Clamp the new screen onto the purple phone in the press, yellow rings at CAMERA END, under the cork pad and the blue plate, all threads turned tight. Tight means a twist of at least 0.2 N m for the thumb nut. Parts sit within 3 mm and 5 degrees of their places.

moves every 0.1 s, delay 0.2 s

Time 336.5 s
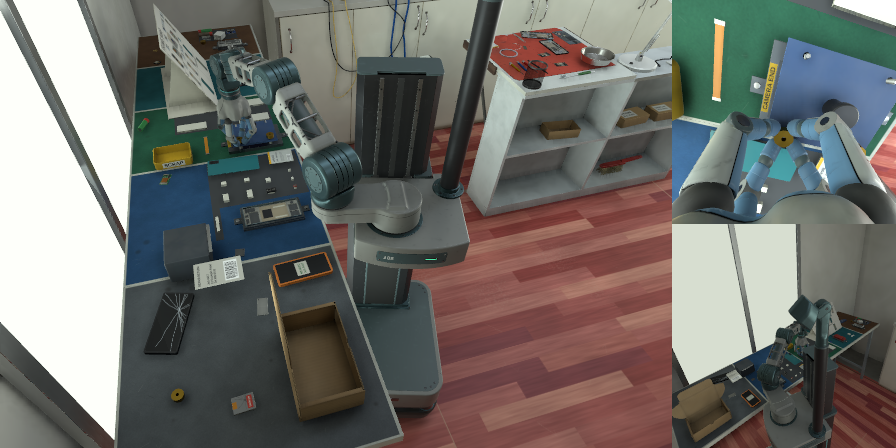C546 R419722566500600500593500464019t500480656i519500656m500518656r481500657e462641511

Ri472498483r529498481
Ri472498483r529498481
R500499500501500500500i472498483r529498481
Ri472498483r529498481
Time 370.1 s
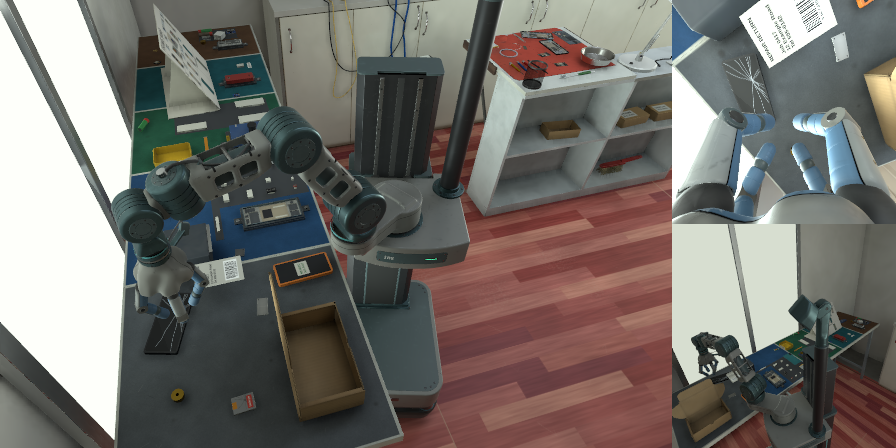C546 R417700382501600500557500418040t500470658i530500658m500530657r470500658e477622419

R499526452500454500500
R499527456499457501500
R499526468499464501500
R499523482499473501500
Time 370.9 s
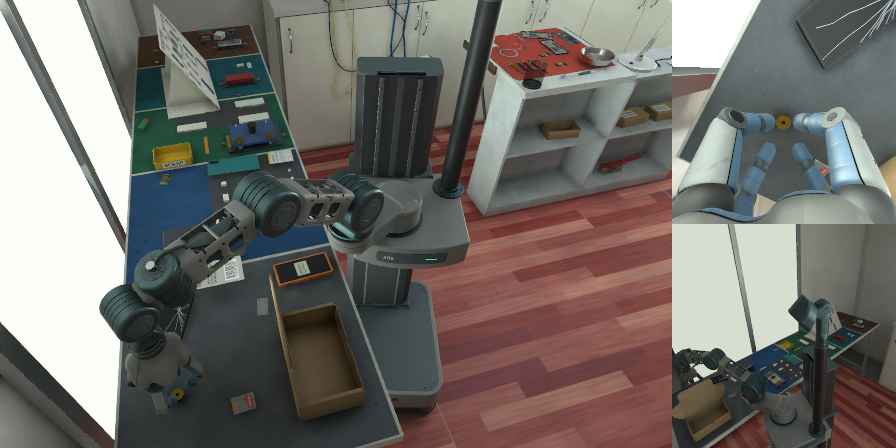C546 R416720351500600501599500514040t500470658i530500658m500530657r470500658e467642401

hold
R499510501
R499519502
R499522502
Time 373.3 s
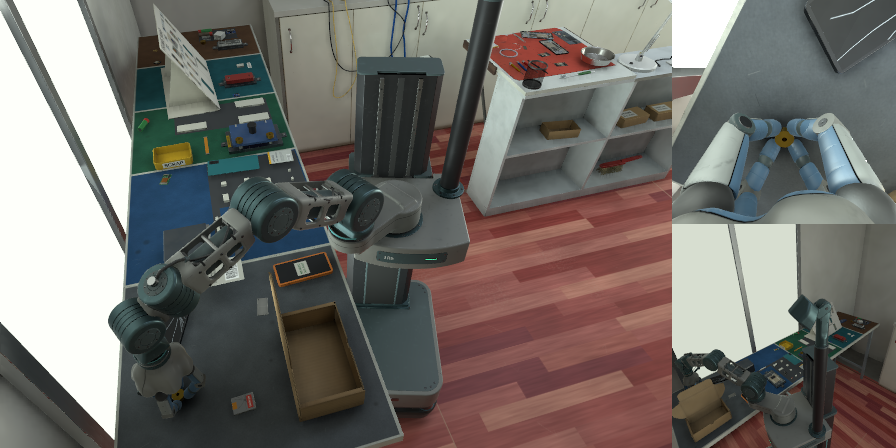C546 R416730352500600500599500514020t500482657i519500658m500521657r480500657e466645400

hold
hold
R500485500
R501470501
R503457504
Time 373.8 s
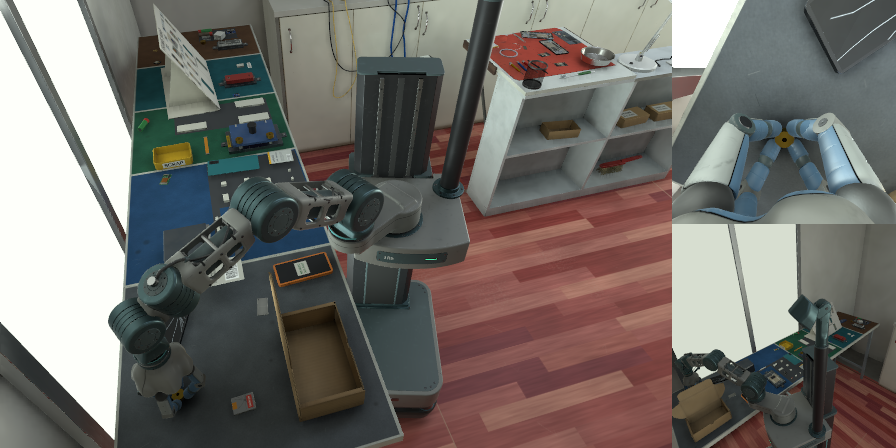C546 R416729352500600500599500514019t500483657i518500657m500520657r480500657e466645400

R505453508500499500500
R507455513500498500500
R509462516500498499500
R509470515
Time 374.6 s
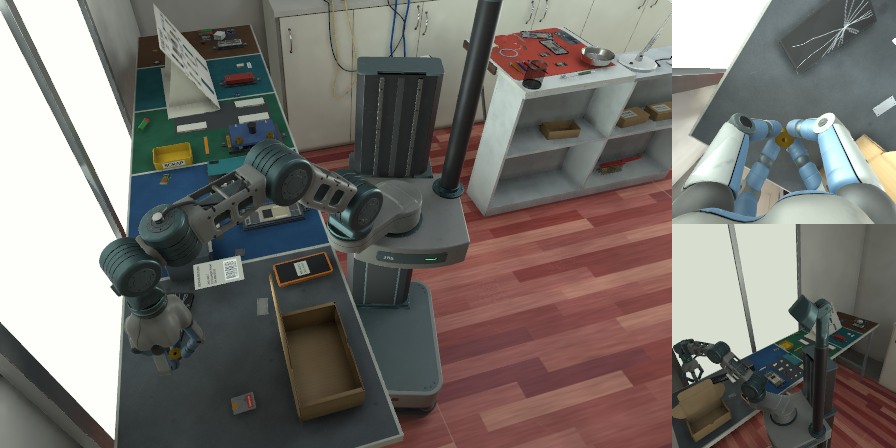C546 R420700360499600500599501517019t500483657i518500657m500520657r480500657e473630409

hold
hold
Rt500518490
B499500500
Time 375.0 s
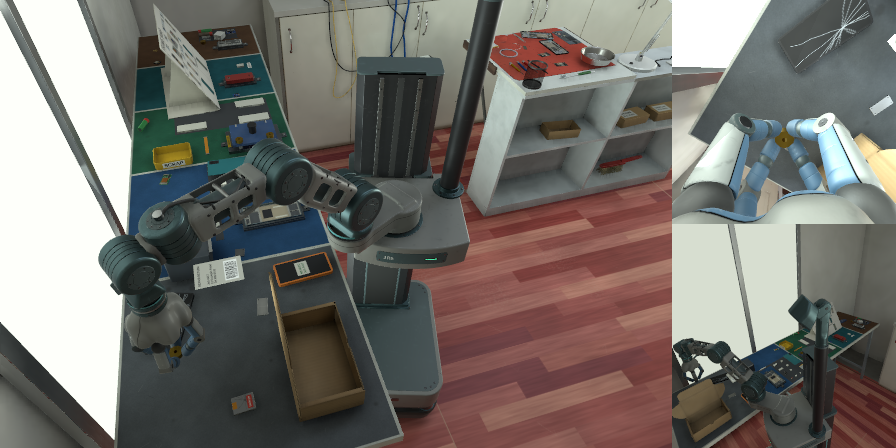C546 R420700360500600500599500517019t500483657i518500657m500520657r480500657e473630409

B496500501
B491500502
B486500503
B482500504
R500500501 B478500505
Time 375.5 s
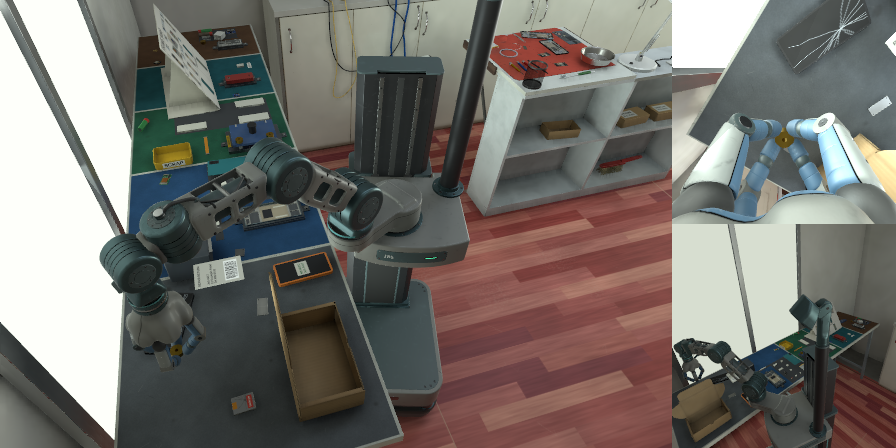C546 R421700361500600500599500517019t500483657i518500657m500520657r480500657e473630411

B473500506
B468500506
B464500507
B461500508
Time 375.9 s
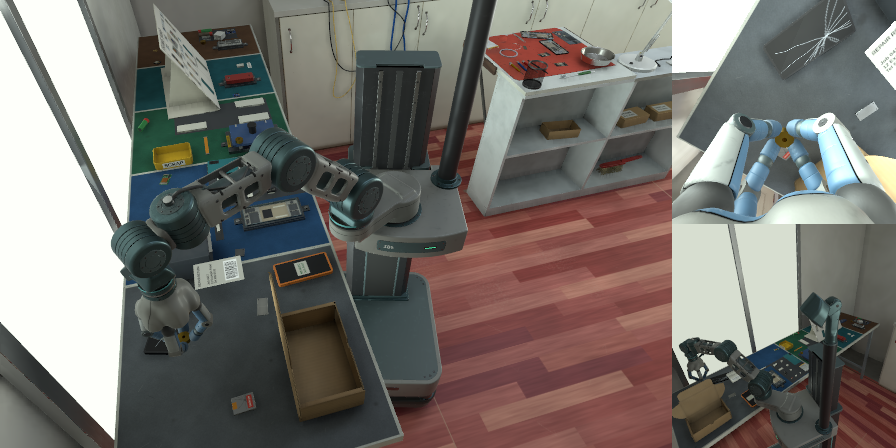C546 R423700369500600500598500518019t500483657i518500657m500520657r480500657e474630419

B457500509
B453500509
B449499510
B446499511
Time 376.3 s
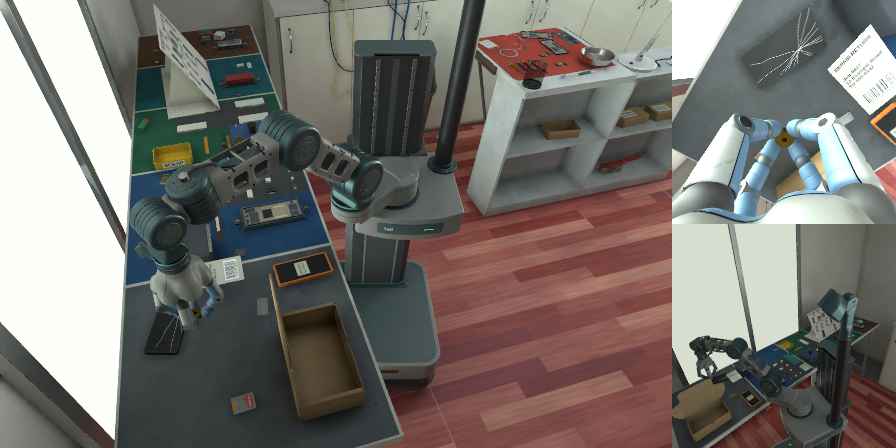C546 R426700384500600500598500520019t500483657i518500657m500520657r480500657e476630435

B443499510
B440499510
B438499511
B435499512
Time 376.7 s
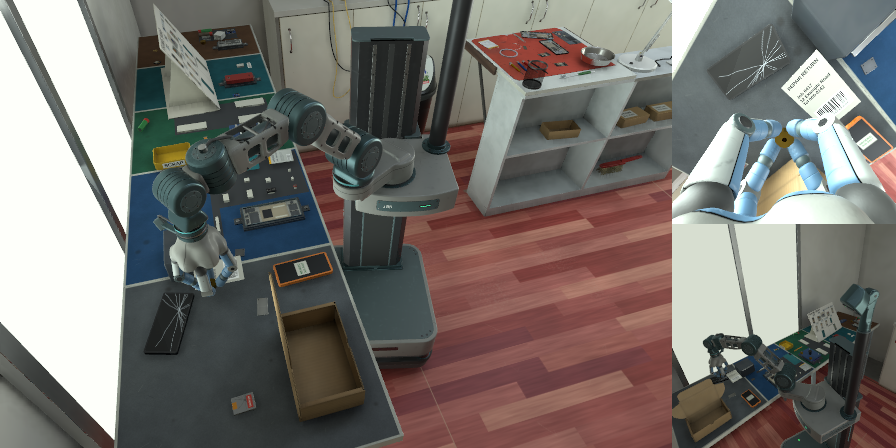C546 R430700404500600500597500524019t500483657i518500657m500520657r480500657e479630457

Rt500517491i472501482r529501482 B433499512
B431499513
B429499512
B428499513
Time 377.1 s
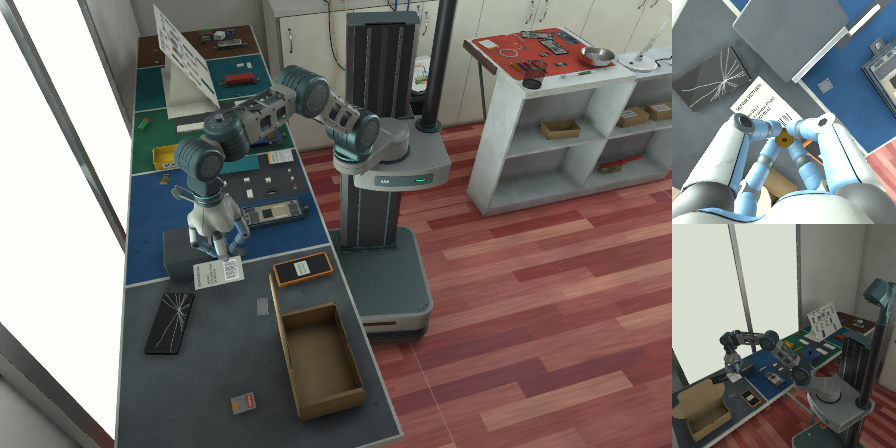C546 R433700428500600500596500527019t500483657i518500657m500520657r480500657e480630483

B427499513
B426499514
B426499514
B426499514
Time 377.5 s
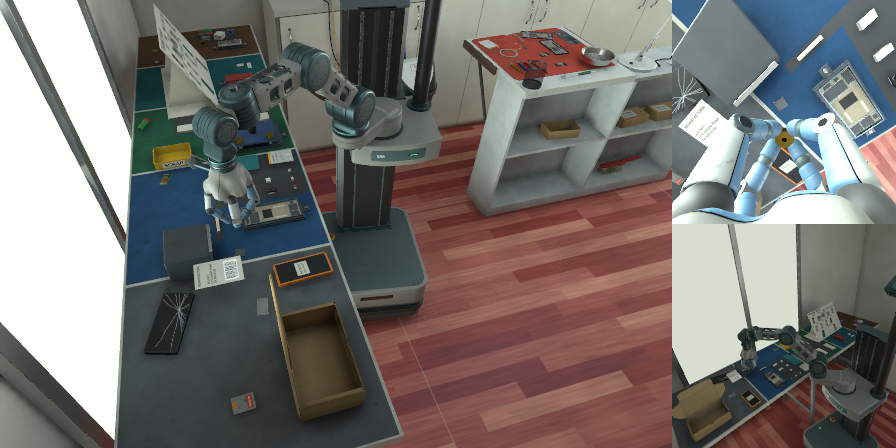C546 R436700456500600500595500531019t500483657i518500657m500520657r480500657e481630512

B426499514
B426499514
B426499513
B427499513
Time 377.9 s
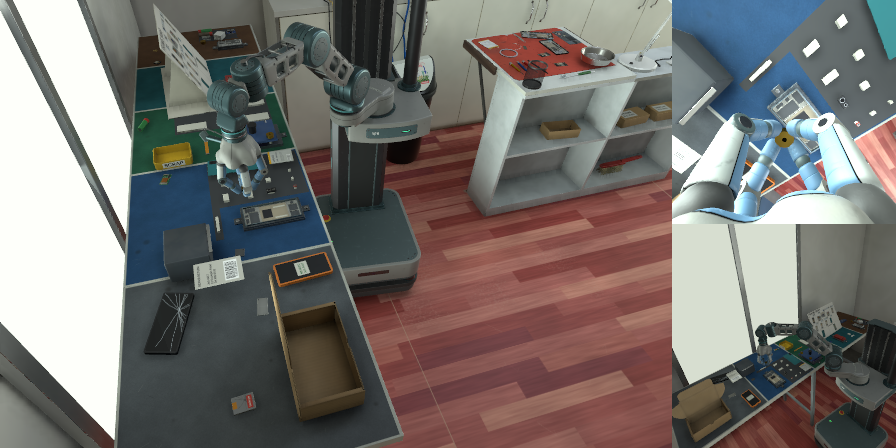C546 R438700484500600500594500535019t500483657i518500657m500520657r480500657e480630542

B429499513
B431499513
B432499513
B434499512
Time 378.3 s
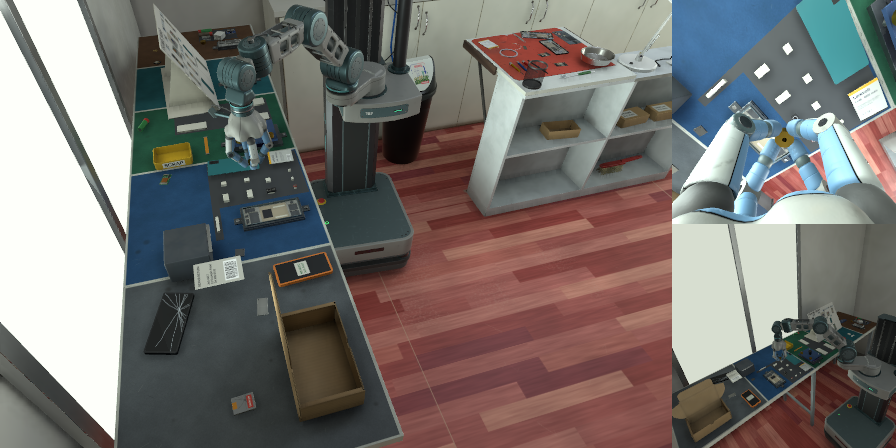C546 R439700512500600500592500539019t500483657i518500657m500520657r480500657e478630572

B437499511
B439499511
B442499511
B445499510
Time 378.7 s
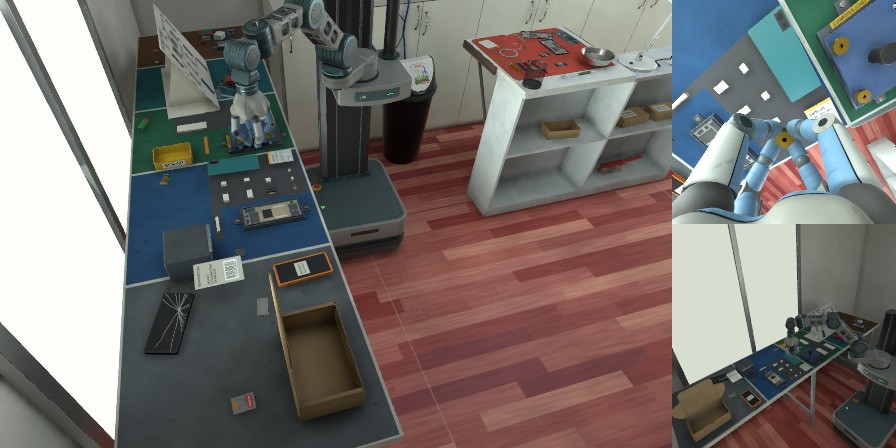C546 R438700537500600500590500543019t500483657i518500657m500520657r480500657e476630599

B448500509
Rt500517492i472501482m499470482r529501482 B451500508
Ri472501482r529501482 B455500508
Ri472501482r529501482 B460500509
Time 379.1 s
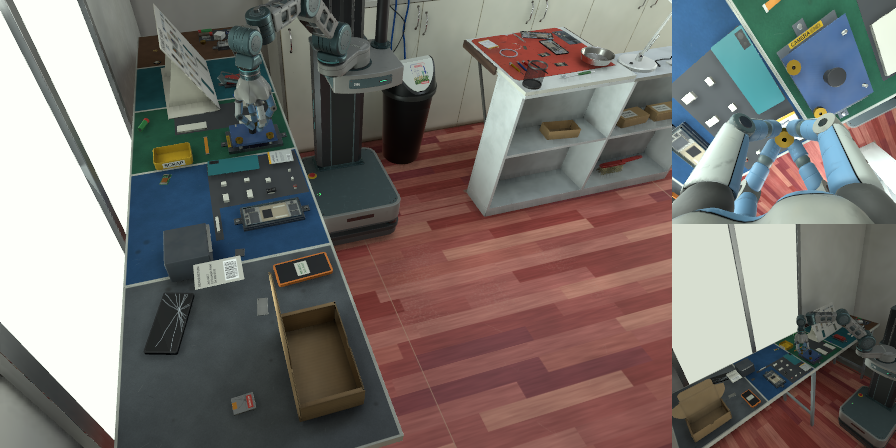C546 R437700558500600500589500546019t500483657i518500657m500520657r480500657e473630621

Rt500517491i472501482m499471482r529501482 B464500508
Ri472501482m499471482r529501482 B467500507
Ri472501482m499471482r529501482 B471500506
Ri472501482m499471482r529501482 B476500505
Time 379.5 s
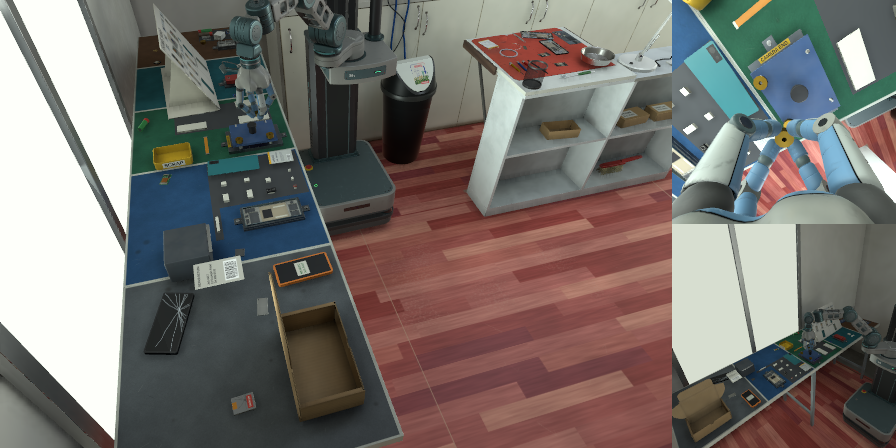C546 R436700574500600500588500548019t500482657i518500657m500520657r480500657e470630638

Ri472501482m499471482r529501482 B480500504
Ri472501482m499471482r529501482 B485500503
Ri472501482m499471482r529501482 B489500503
Ri472501482m499471482r529501482 B494500502
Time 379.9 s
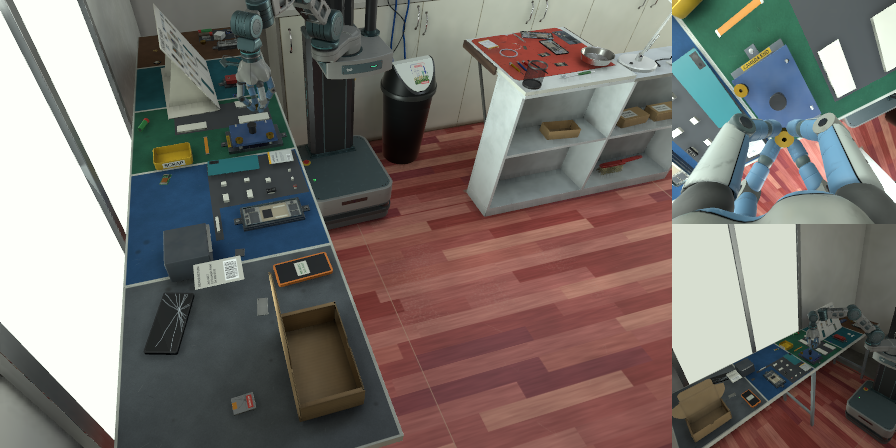C546 R435700584500600500587500549019t500482657i518500657m500520657r480500657e468630648

Ri472501482m499471482r529501482
Ri472501482m499471482r529501482
Ri472501482m499471482r529501482
Ri472501482m499471482r529501482
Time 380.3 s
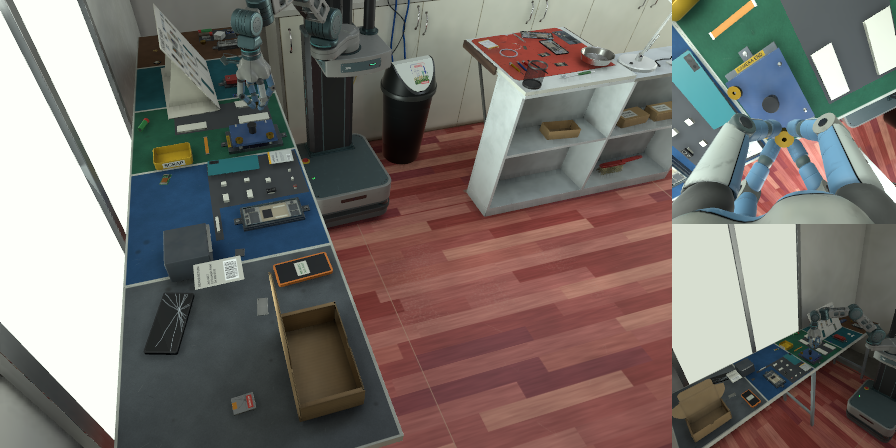C546 R435700587500600500587500549019t500482657i518500657m500520657r480500657e467630651

Ri472501482m499471482r529501482
Ri472501482m499471482r529501482
Ri472501482m499471482r529501482
Ri472501482m499471482r529501482
Ri472501482m499471482r529501482
Ri472501482m499471482r529501482
Ri472501482m499471482r529501482
R502509504i472501482m499471482r529501482
R503520509i472501482m499471482r529501482
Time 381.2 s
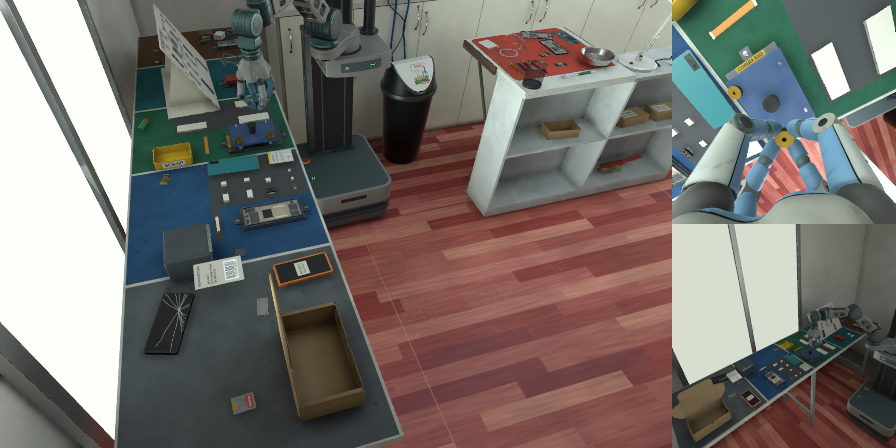C546 R435700586500600500587500549019t500482657i518500657m500520657r480500657e467630650

R504527511500499500500i472501482m499471482r529501482
R505529512i472501482m499471482r529501482
R504526510i472501482m499471482r529501482
R503521508i472501482m499471482r529501482
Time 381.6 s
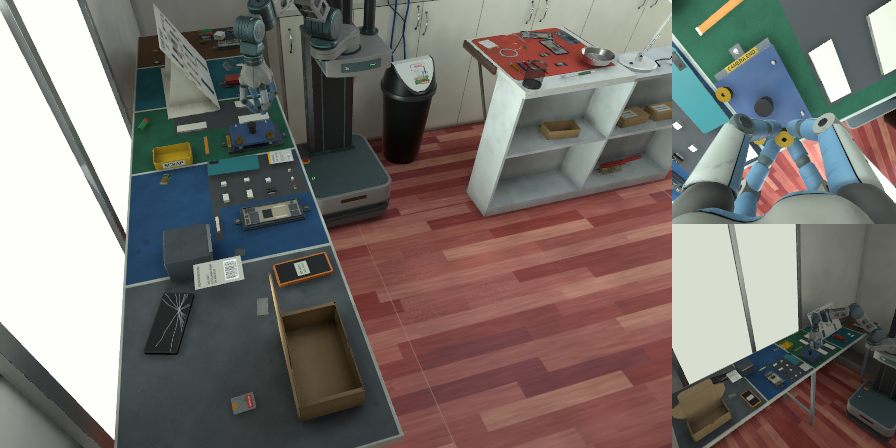C546 R436707589500600500587500550019t500482657i518500657m500520657r480500657e468628652

R501513504i472501482m499471482r529501482
Ri472501482m499471482r529501482
Ri472501482m499471482r529501482
Ri472501482m499471482r529501482
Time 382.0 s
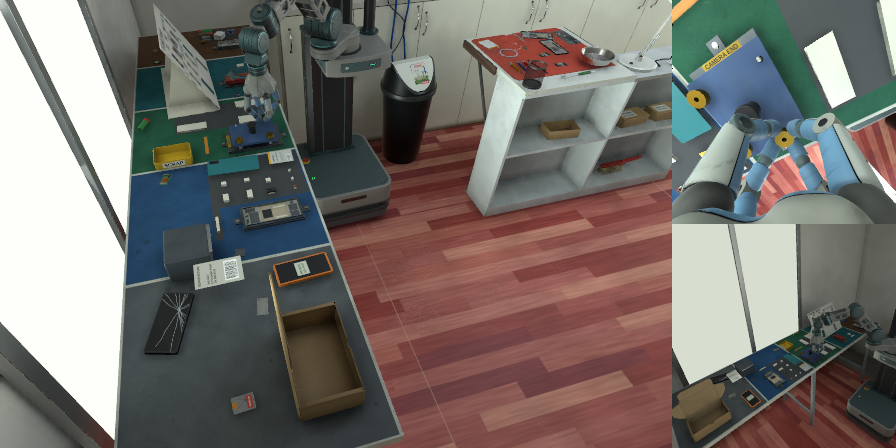C546 R437716592500600500587500550019t500482657i518500657m500520657r480500657e468627653

Ri472501482m499471482r529501482
R500499503500494500500i472501482m499471482r529501482
R499499509500480500500i472501482m499471482r529501482
R498499514500473500500i472501482m499471482r529501482
R498500512500477500500
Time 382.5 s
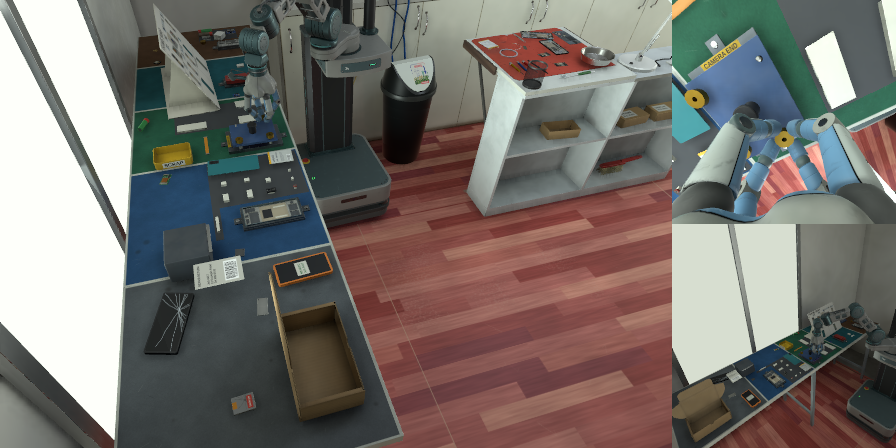C546 R437716593500600500585500553019t500482657i518500657m500520657r480500657e468627653

R499500507500486500500
R500500503500494500500
hold
hold
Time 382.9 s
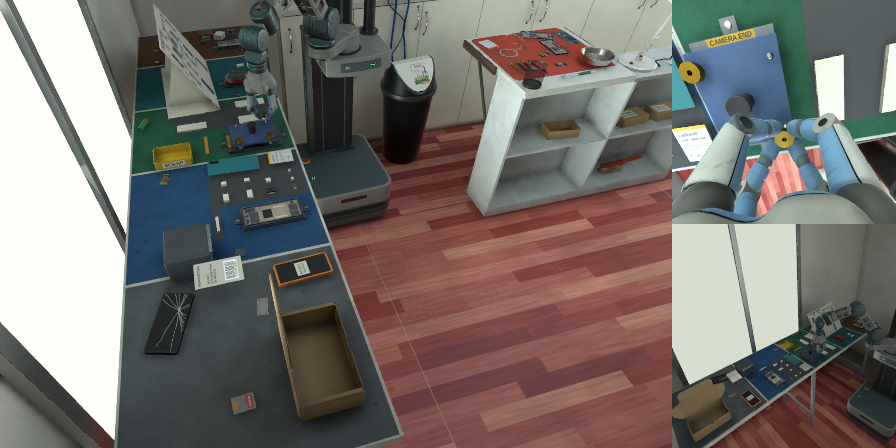C546 R437716597500600500565500576019t500482657i518500657m500520657r480500657e467625657

R500499500500500500500
hold
hold
R500505500
R500509500
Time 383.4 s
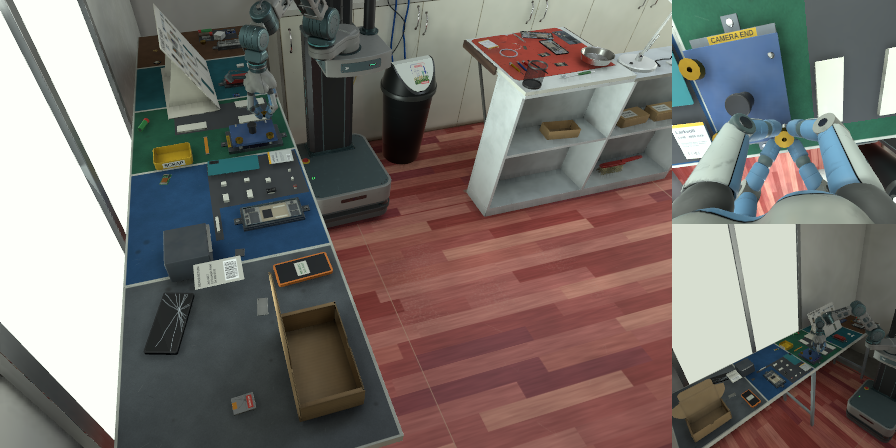C546 R437716597500600500563500577019t500482657i518500657m500520657r480500657e467625657

R500510500
R500508500
R500506500
R500505500
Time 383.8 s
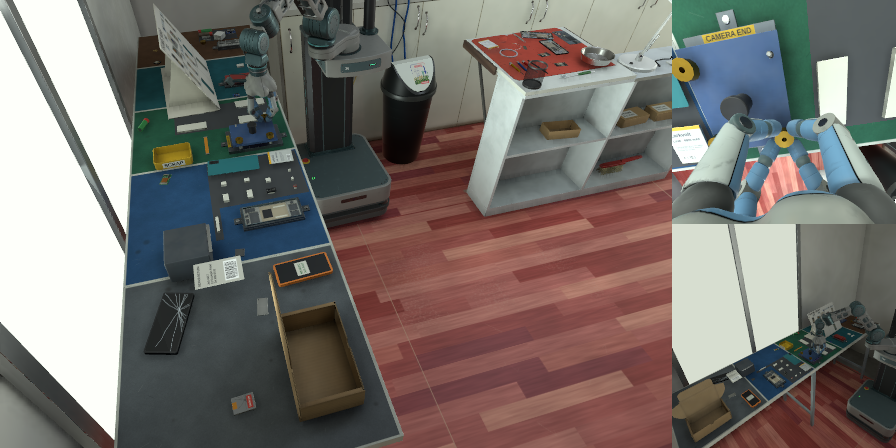C546 R436719597500600500564500577019t500482657i518500657m500520657r480500657e467625657

hold
hold
R500501500500525500500t500518491i470501481m499469481r530501481
R500501500500550500500i469501480m499468480r531501480
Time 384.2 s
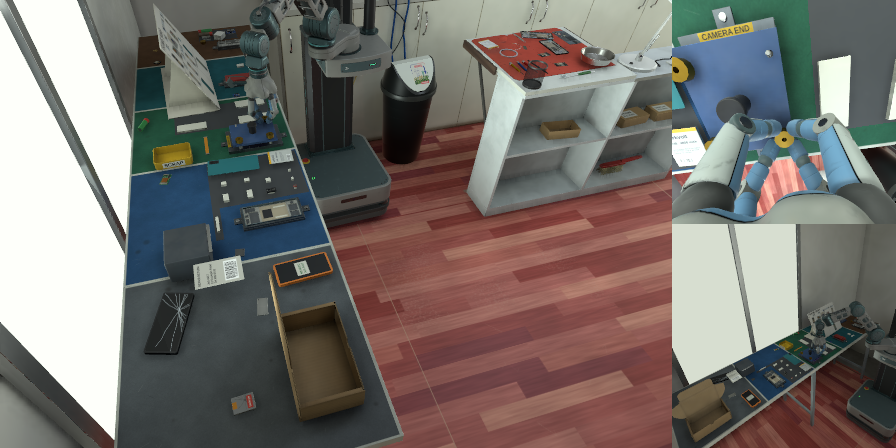C546 R436721597500600500564500577019t500482657i518500657m500520657r480500657e467626656

R500501500500561500500t500518490i469501479m499468479r531501479
R500501499500562500500i469501479m499468479r531501479
R500501499500563500500
R500500499500564500500i469501479m499468479r531501480
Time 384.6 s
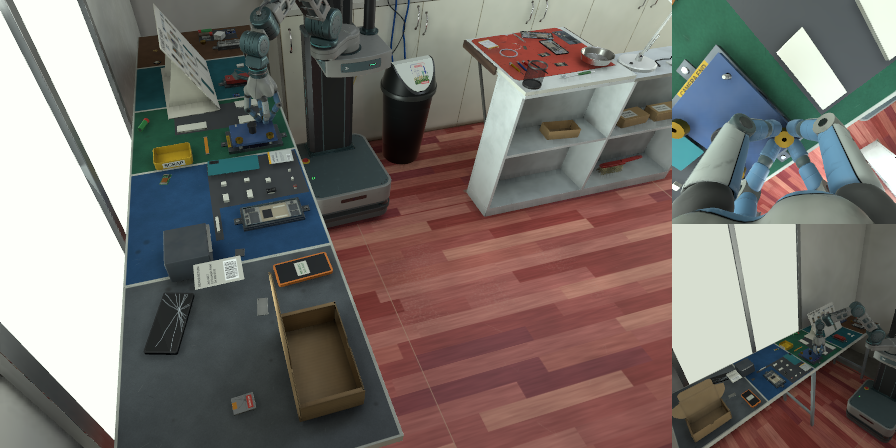C546 R436721598500600500598500522019t500482657i518500657m500520657r481500657e468626655

R500500499500563500500
R500500499500563500500
R500500498500563500500
R500500498500563500500
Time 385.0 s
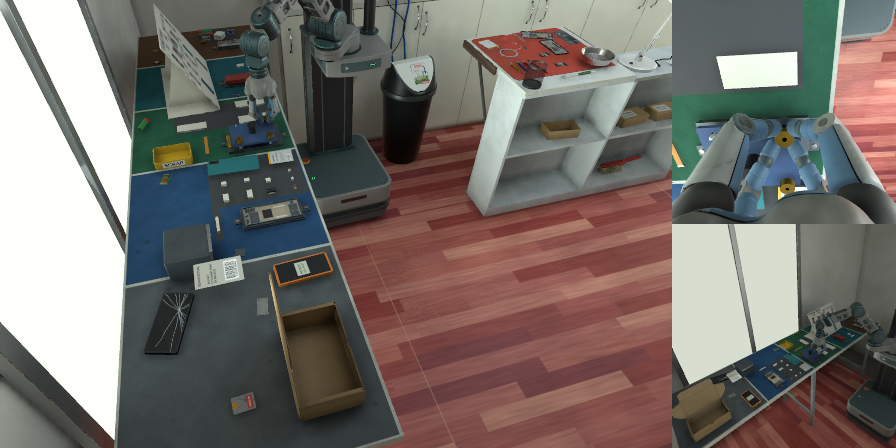C546 R437721598500600500578500437019t500482657i518500657m500520657r481500657e470626654

R500500498500563501500
R499500498500563501500
R499500499500563500500
R499500499500563500500t500519490i469501479m499469480r531501480
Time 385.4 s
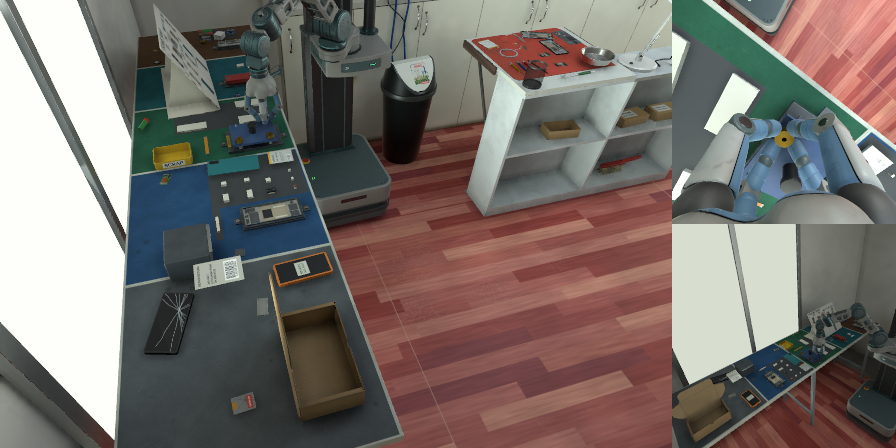C546 R437721598500600500499500400019t500482657i518500657m500520657r481500657e473627653

R499500499500563500500
R499500499500563500500
R499500499499563500500
R499500500500563501500
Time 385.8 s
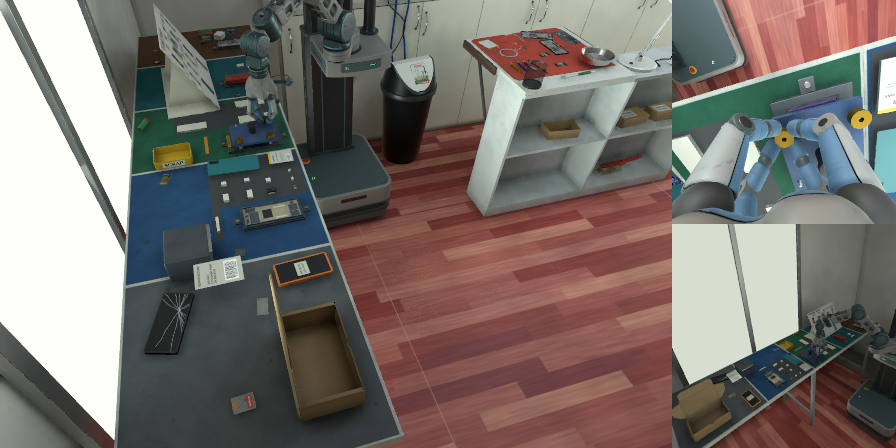C546 R437721598501600501421501438019t500482657i518500657m500520657r481500657e475628652

R499500500500563501500
R499500500500563500500
R499500500500563500500
R499500501500562500500
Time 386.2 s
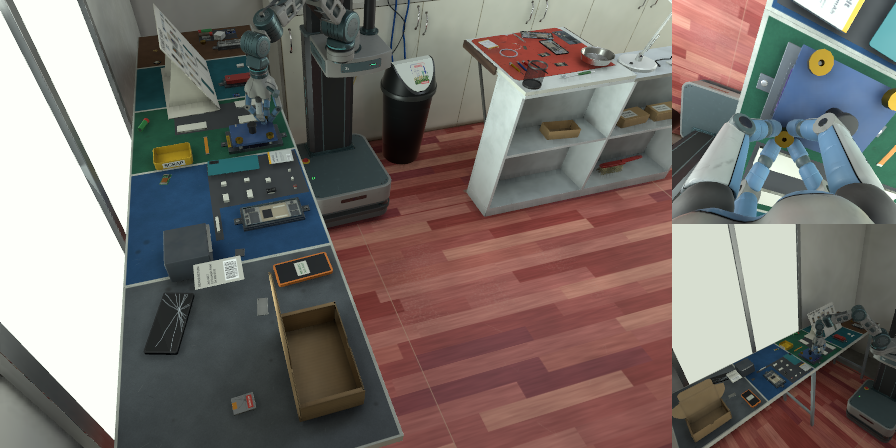C546 R437721597500600500403500523019t500482657i518500657m500520657r481500657e477629651

R500500501500562500500
R500500501500563500500
R500500501500563500500
R500500501500558500500i469501479m499469480r531501480
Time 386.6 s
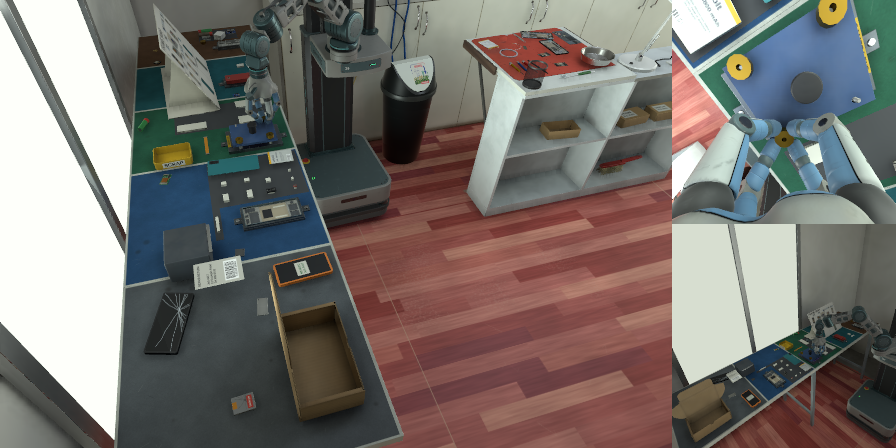C546 R437721597500600500457501590019t500482657i518500657m500520657r481500657e478630651

R501500501500537500500i469501479m499469480r531501480
R501500501501515500500i469501479m499469480r531501480
Ri469501479m499469480r531501480
hold
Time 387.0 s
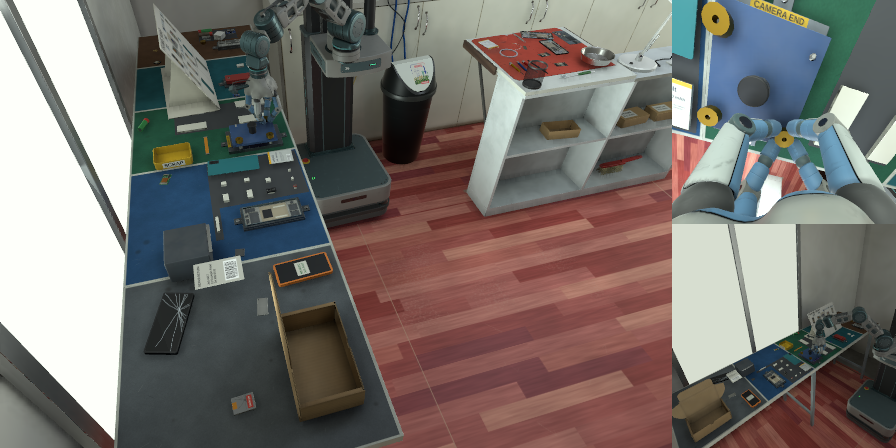C546 R437721597500600499523501597019t500482657i518500657m500520657r481500657e480631650

hold
R501500501500498500500t500510495i483500491m499483491r517500491
R501500501500492500500t500501500i499500500m500501500r499500500
R501500501500472500500t500498500i502500500m500502500r498500500
R501500501500451500500t500496500i504500500m500504500r496500500
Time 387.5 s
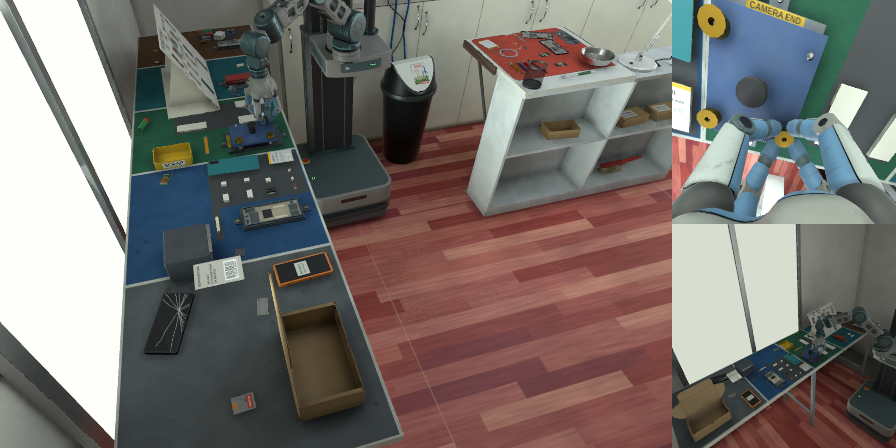C546 R437721597500600500523500597019t500482657i518500657m500520657r480500657e480631650

R501501501500439500500t500496499i504500499m500504499r496500499
R500500500500437500500m500503500r497500500
R500499499500438500500m500499500r499500500
R500500500500438500500t500498500i502500500m500500501
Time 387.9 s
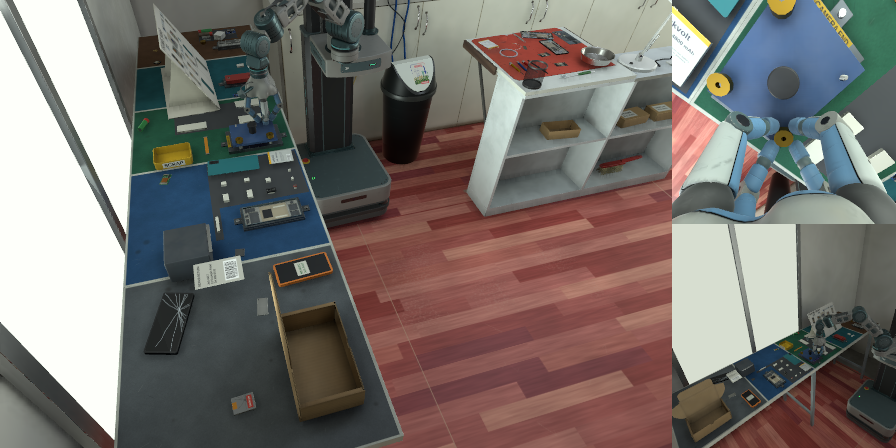C546 R437721598500600500466500594027t500478657i522500657m500524657r477500657e479630651

R500500500500438500500
R500500500500438500500r500500501
R500500500500438500500m500501500
R500500500500438500500r499500500
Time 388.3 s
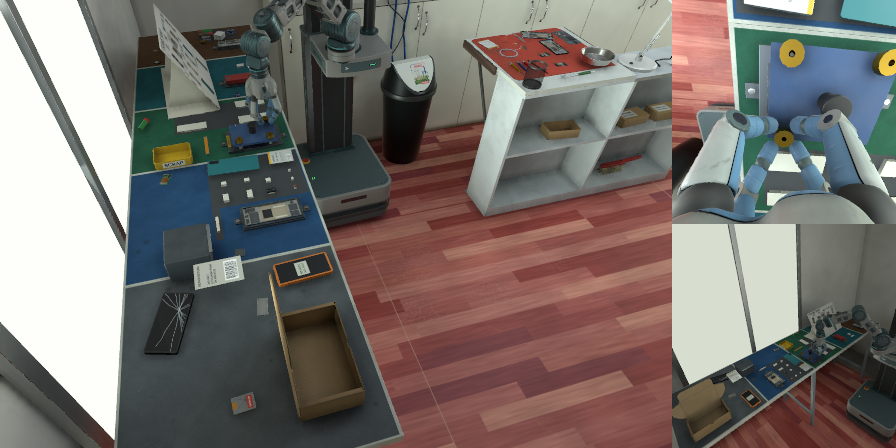C546 R437721598500600500405500532030t500475657i525500657m500524657r475500657e477629651

R500500500500438500500
R500500500501438500500
R500500500500438500500
R500500500500438500500
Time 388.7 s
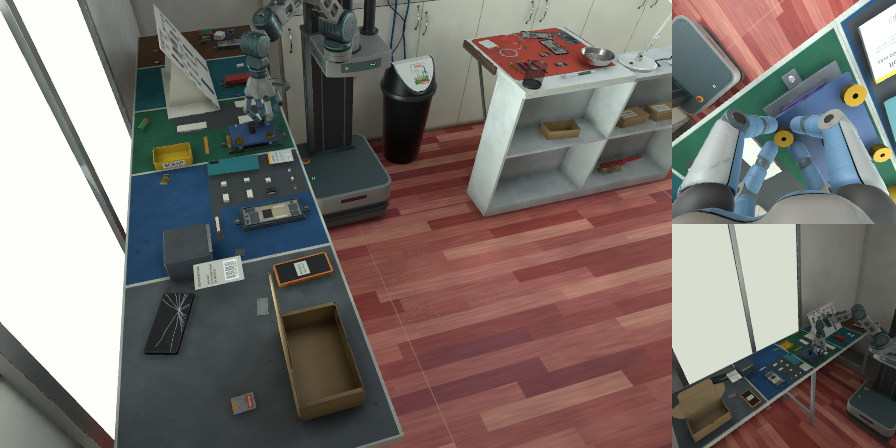C546 R437721598500600500416500446031t500475657i525500657m500525657r475500657e475628652

R500499500500438500500
R501499500500438500500
R500500500500438500500
R500500500500438500500
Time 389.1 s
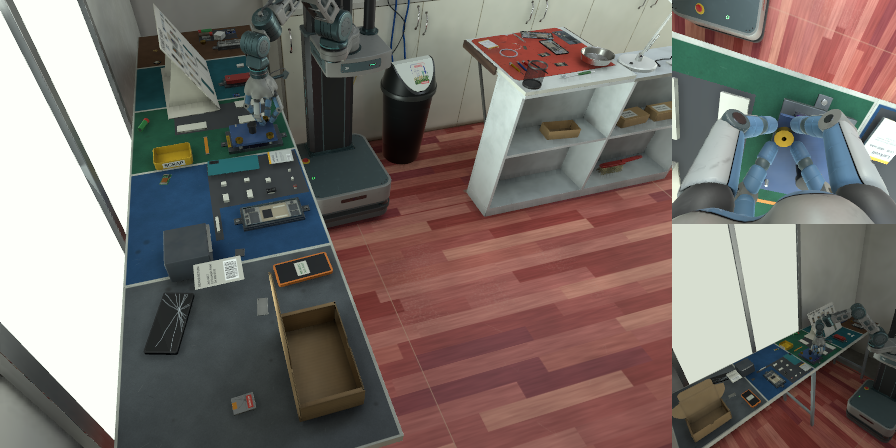C546 R437721598500600500489500401031t500475657i525500657m500525657r474500657e473627653

R500500500500438500500
R500500500500438500500
R500500500500438500500
R500500500500438500500
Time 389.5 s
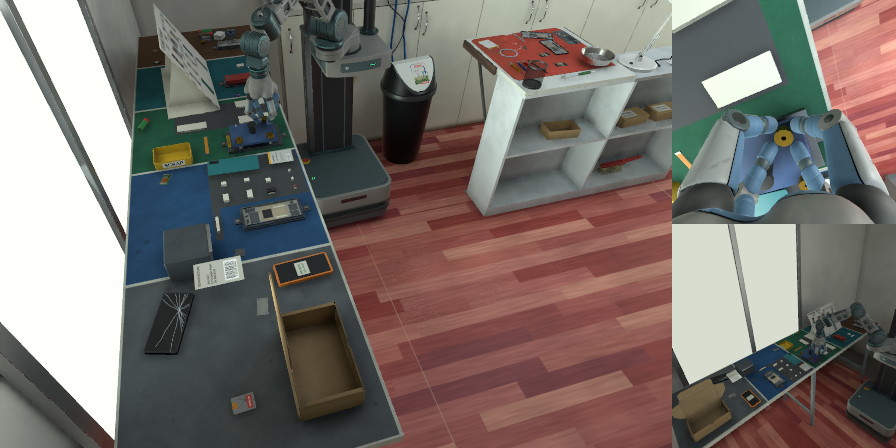C546 R437721597500600500570500429031t500475657i525500657m500525657r474500657e471626654

R500500500500438500500
R500500500500438500500
R500500500500438500500
R500499500499442500500
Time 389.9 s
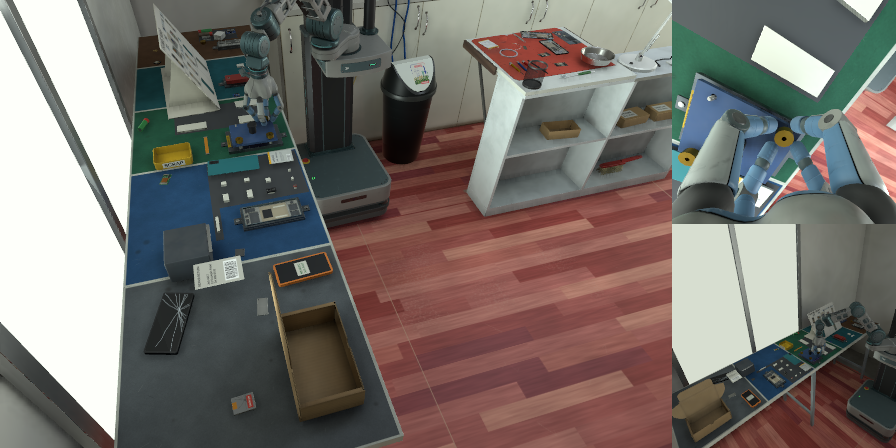C546 R437721598500600500599500510031t500475657i525500657m500525657r474500657e469626655

R500499500499463500500
R500500501500485500500
hold
R500500500
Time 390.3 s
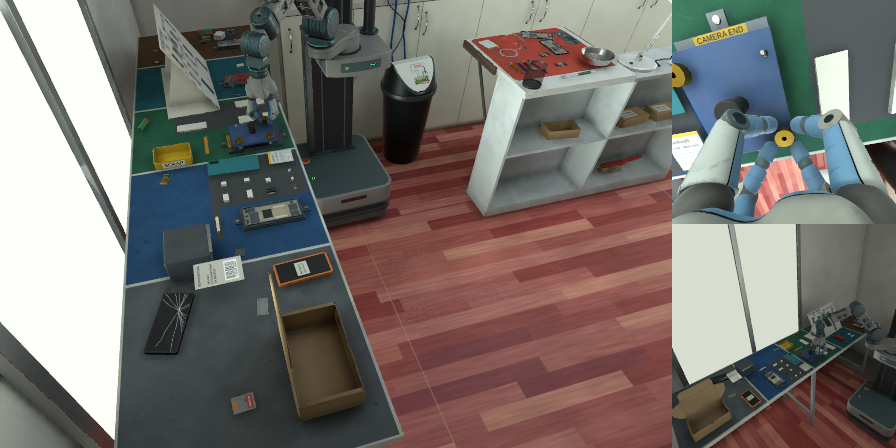C546 R437721598500600500565500576031t500475657i525500657m500525657r474500657e466626656

hold
R500500500500501500500t500504500i496500500m500495500r504500500
R500500500500502500500
R500500500500503500500
R500500500500505500500t500504500i496500500m500495500r504500500
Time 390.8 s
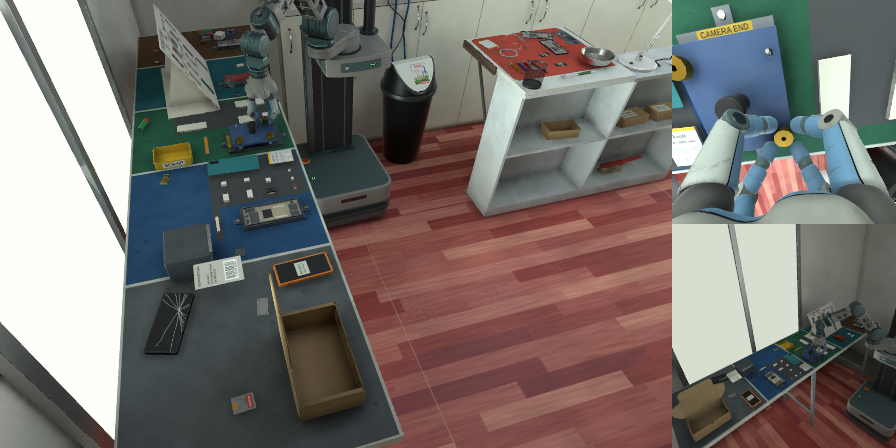C546 R437721598500600500563500577030t500476657i525500657m500525657r475500657e466626656

R500500500500509500500t500499500i496500500m500499500r504500500
R500500500500514500500t500499500i501500500r499500500
R500500500500526500500t500508496i489500494m500487493r511500494
R500500500500543500500t500516492i477500487m500476486r523500487
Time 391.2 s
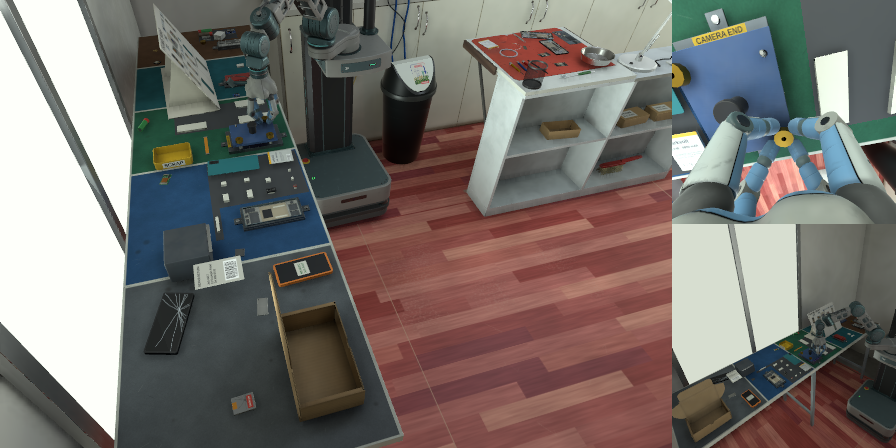C546 R437721598500600500569500572023t500479658i521500658m500521658r479500658e467626656

R500500499500556500500t500521489i469500481m500468480r531500481
R500499499500560501500i471500482
R500499500500561501500
R500499500500561500500
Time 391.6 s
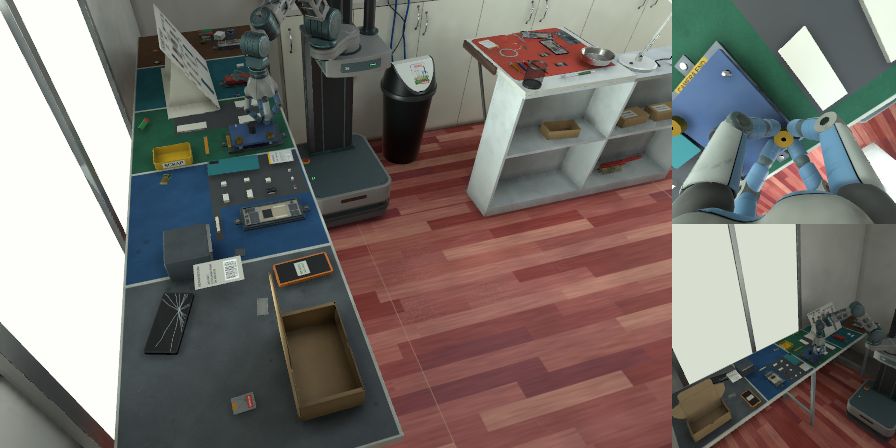C546 R437721598500600500597500525019t500481656i519500656m500519657r480500656e468626655

R500499500500561500500
R500499500500560500500
R500499500500560500500
R500499500500561500500
